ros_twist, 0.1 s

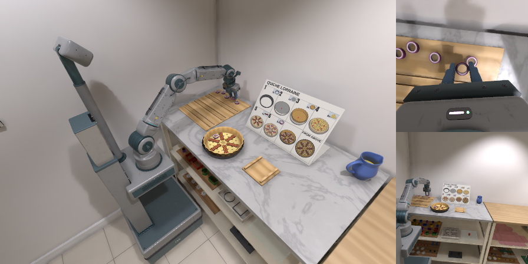R 771 0 57, 29 6 -95, 18 -98 -1, 32. Base. Camera -109 -882 820, 40 64 -65, 80 -60 -10

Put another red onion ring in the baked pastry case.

twist: {linear: {x: -0.159, y: -0.161, z: 0.022}, angular: {x: 0.00, y: -0.01, z: -0.07}}
gripper: {position: 0.029}
cmd_vel: {linear: {x: 0.000, y: 0.000}, angular: {z: 0.00}}
